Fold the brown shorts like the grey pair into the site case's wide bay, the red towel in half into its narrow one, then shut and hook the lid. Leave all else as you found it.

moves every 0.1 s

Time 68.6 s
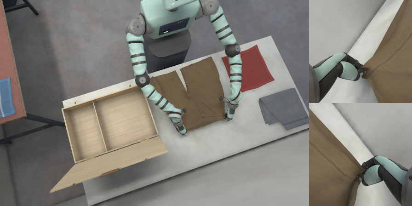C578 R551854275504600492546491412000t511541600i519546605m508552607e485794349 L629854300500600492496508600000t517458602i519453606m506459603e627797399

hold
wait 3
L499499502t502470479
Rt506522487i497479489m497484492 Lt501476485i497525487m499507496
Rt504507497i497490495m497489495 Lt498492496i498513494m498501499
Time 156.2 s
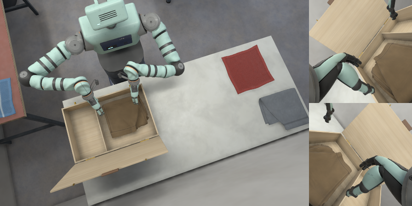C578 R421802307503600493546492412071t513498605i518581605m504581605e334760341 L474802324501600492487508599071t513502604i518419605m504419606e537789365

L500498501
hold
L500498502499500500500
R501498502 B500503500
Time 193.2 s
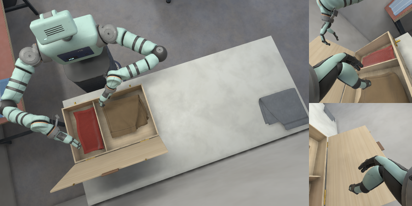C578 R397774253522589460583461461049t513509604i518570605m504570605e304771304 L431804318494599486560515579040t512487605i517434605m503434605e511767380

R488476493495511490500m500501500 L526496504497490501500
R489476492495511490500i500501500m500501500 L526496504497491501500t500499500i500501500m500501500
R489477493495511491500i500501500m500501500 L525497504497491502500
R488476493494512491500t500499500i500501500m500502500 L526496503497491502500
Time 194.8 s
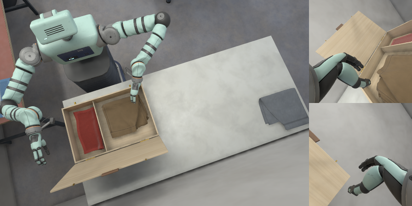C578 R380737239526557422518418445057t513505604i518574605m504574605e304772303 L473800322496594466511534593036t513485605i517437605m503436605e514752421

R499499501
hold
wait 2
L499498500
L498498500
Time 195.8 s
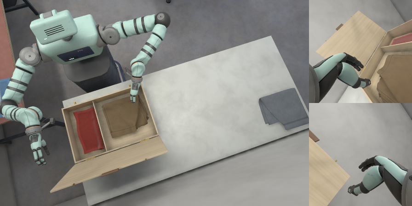C578 R380737239526557422518418446057t513505604i518574605m504574605e305772303 L472799322496594466511534593036t513485605i517437605m503436605e514752421

B501512500
B502524501
B504536501
B505546501
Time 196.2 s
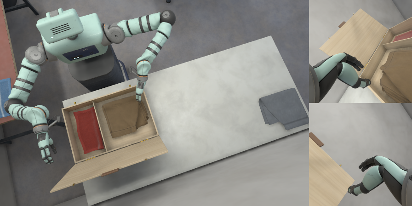C578 R391737241526557422518418446057t513505604i518574605m504574605e315772305 L484799324497594466511534593036t513485605i517437605m503436605e524752423

B505554502
B505560502
B506562502
B506561502
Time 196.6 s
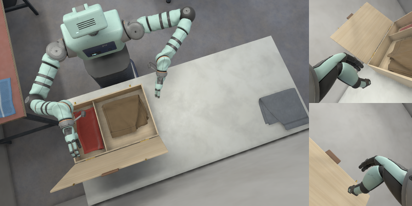C578 R420737247527557422518418446057t513505604i518574605m504574605e340772310 L511799331496594466511534593036t513485605i517437605m503436605e549752429

B505558502
B505553502
B504545502
L496498500500500500500 B503535501
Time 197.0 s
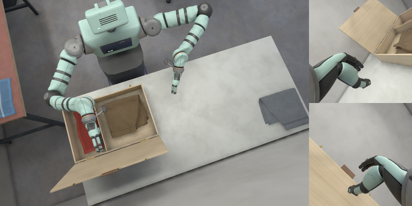C578 R443737252527557423519418446057t513505604i518574605m504574605e364772315 L534800336496594466510534593036t513485605i517437605m503436605e572752435

B502523500
B501511500
hold
L496497500
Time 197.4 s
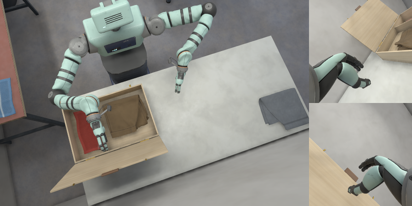C578 R446737253527557423518418446057t513505604i518574605m504574605e369772317 L537799337496594466510534593036t513485605i517437605m503436605e578752436

hold
hold
hold
hold
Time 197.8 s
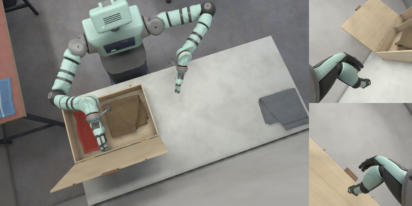C578 R447737253527557423519418446057t513505604i518574605m504574605e370772317 L538800337496594466510534594036t513485605i517437605m503436605e578752437

hold
hold
R498499495
R499499488
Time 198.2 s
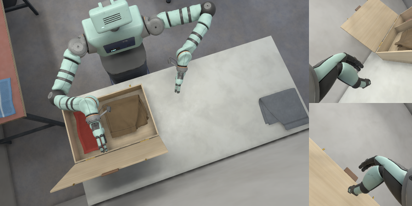C578 R446737251527557423519418446057t513505604i518574605m504574605e370772316 L537799337496594466510534594036t513485605i517437605m503436605e578752437

R500499482501501500500
R501499477
R502499475501501501500
R502498475501501501500
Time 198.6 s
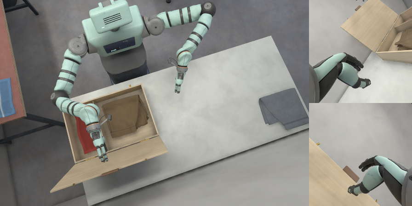C578 R447737240525559423519419444057t513505604i518574605m504574605e374771315 L537799337496594466510534594036t513485605i517437606m503436605e578752437

R504499476501501500500
R505499476501501500500
R507500474503501501500
R509501473506500502500
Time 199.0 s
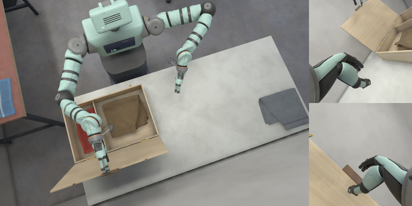C578 R449738230524562425519421441057t513505604i518574605m504574605e382767314 L537799337496594466510534594036t513485605i517437605m503436605e578752437

R507501480508500503500
R503502489509500503500
R500503495511500503500
R499505499513500504500
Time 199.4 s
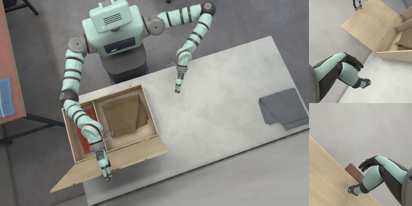C578 R452741223521575437523434429057t513505604i518574605m504574605e391761313 L537799337496594466510534594036t513485605i517437605m503436605e578752437

R499505500511500504500
R499504501508500503500
hold
hold
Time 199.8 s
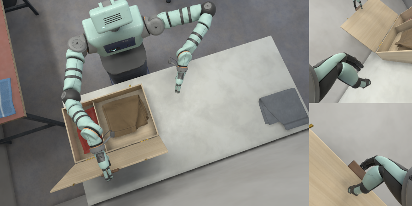C578 R452743223518582445525442422057t513505604i518574605m504574605e395757313 L538800337496594466510534594036t513485605i517437605m503436605e578752437

R498499501501500500500
hold
R499498502
Rt500501500i500499500
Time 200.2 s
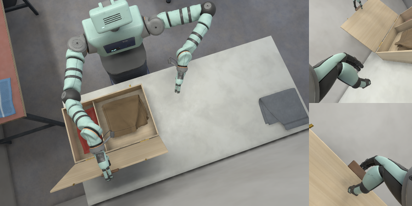C578 R452743223518582446525443422057t513505604i518574605m504574605e395757314 L537799337496594466510534594036t513485605i517437605m503436605e578752437

Rm500499500
R499499501t500503500i500497500m500497500
R498499501501500500500t500505500i500497500m500498500
R498499502t501516499i500490500m500495499
R499499502501500500500t500504500i500496500m500496500
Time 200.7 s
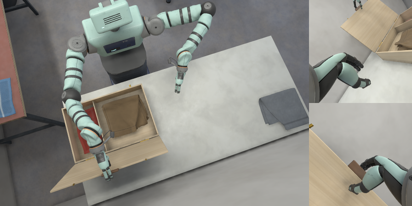C578 R452743223518583446525444421047t513511604i518570605m504571605e395757314 L537799337496594466510534594036t513485605i517437605m503436605e578752437

R499499502t500506500i500495500m500496500
R498498503501500501500t501517496i500487498m500491499
R498498503t500501500i500496500m500496500
R497497506501500500500t500499500m500499500
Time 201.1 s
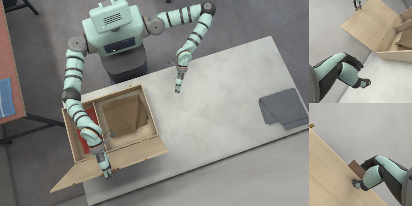C578 R452743224517584448526445421026t514523603i518560605m504564605e395756314 L538799337496594466510534594036t513485605i517437605m503436605e578752437

R496497509502500500500t499493502m500499501
R496496510e496497499
R496495509e494496500
Re498499500
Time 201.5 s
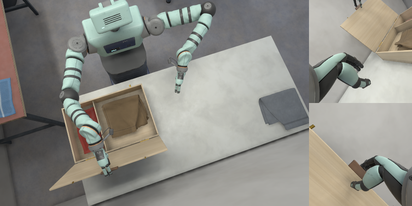C578 R451742227516585449526447419034t513517605i518564605m504563605e392756314 L537799337496594466510534594036t513485605i517437605m503436605e578752437

Ri500498500
hold
Ri500497500
hold
hold
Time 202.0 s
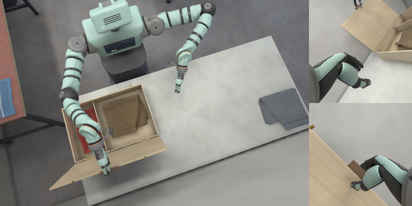C578 R450742227517585449526447419034t513516605i518564606m504563606e392756314 L537799337496594466510534594036t513485605i517437605m503436605e578752437

Ri500497500 B496500500
B486500500
R498498504500500500500 B472500500
R496495509i500496499 B459500500
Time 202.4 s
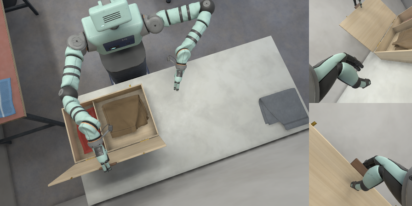C578 R449743233516585450526447419034t513516605i518563606m504563606e390756320 L535800344496594467510533594036t513485605i517437605m503436605e575751444

Ri500496499 B449500500
R496495508 B443500501
B442500501
Ri500501501 B447501500
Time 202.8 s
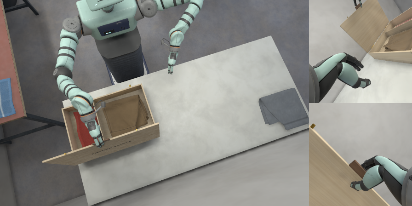C578 R440741261517584449526446420032t513516605i518560605m504563606e383756342 L527799370496594466510534593036t513485605i517437605m503436605e568751467

B456501500
Ri500502501 B468500500
Ri500501500 B482500500
Rt500503499
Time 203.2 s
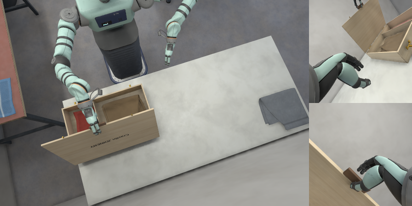C578 R436741272517584449526446420036t512514605i518562606m504563606e379756357 L523799381496594466510535593036t513485605i517437605m503436605e564752480

hold
hold
hold
Rt501503500
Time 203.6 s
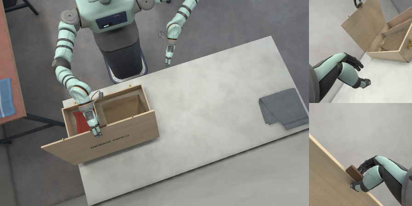C578 R437742270516585450526447419035t512515604i518562606m504563606e379756356 L524800379496594466510534594036t513485605i517437605m503436605e564752480

hold
Rt501504500
hold
hold
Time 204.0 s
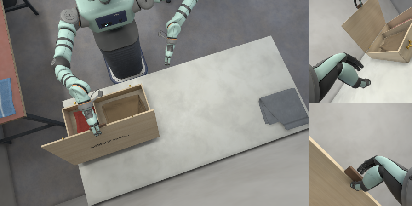C578 R437742270517585449526447419034t513516605i518562606m504563606e379756356 L524799380496594466510534594036t513485605i517437605m503436605e564752480

Rt500503499
R498499504t500504499m500499500
R495501511
R493504519499500500500t500502500i500497500
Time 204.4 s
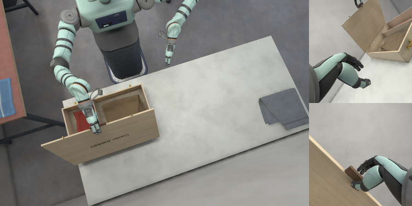C578 R436743273517585449526447420032t513518604i518562606m504562605e376757356 L524799380496594466510534594036t513485605i517437605m503436605e564752480

R490507525t500506499i500494499m500498499
R489508529499499499500t501512498i500491498m500496499
R489510531498499499500t501517496i500490497m500495498
R489512531498500499500t501511497i500495498m500497499
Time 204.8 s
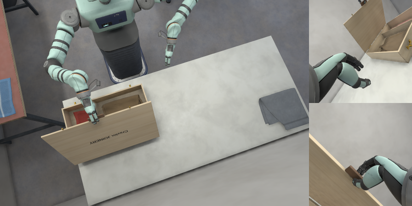C578 R432747286518583446526444422015t513527603i518552603m504558604e364764357 L524799380496594466510534594036t513485605i517437605m503436605e564752480

R489513530498500499500t499495502i500506502m500500501
R489513529498500499500i500507502
R490515529497500499500t499492502
R490517528497500499500
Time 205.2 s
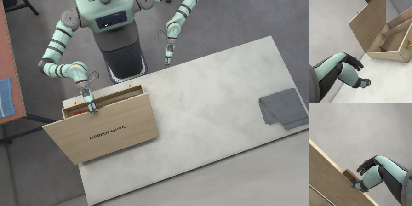C578 R428753297519580443525440424028t513517605i518558605m504558605e353770360 L524799380496594466510534593036t513485605i517437605m503436605e564752480

R490518526497500499500
R490520525497500499500t500504499e479510510
R491521525497500499500t500507499
R491522524497500499500t500508499
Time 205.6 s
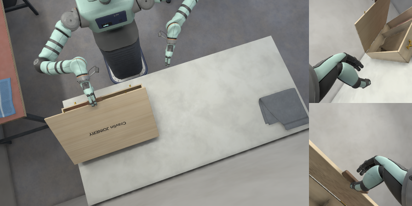C578 R424763309520576438523435428031t513514605i518558605m504558605e343775365 L524799380496594466510534594036t513485605i517437605m503436605e564752480

R492523523497500499500t500509499
R492523522496500499500t500510499
R492524521496500499500t500510498
R493525520497500499500t500510498
